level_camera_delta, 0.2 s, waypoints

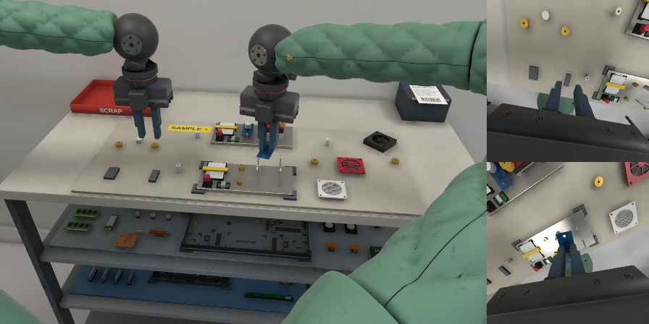R 54 464 724, 0 100 0, 94 0 -34, 11. L -203 456 759, 1 100 0, 99 -1 -10, 24. Camera 569, 0 58 82, 100 -1 0

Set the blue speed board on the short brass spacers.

R442534500500471501489 L465519504500500501500
